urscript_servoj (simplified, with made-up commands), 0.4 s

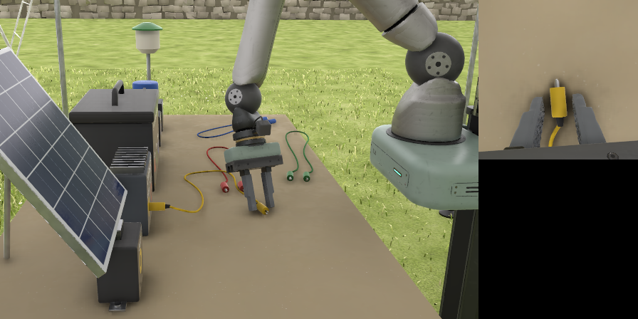R joints 16 43 15 125 30 26 -142, 406 69 797, -14 40 -90, 94 33 0, 30. Torso joints 532. Base. Camera 560 1111 1230, -10 -95 -31, -100 10 2
servoj([0.2876, 0.7476, 0.2667, 2.1886, 0.5185, 0.4593, -2.4704])
rq_move(186)
set_torso([0.532])
set_base([0.000, 0.000, 0.0000])

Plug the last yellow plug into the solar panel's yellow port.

rq_move(255)
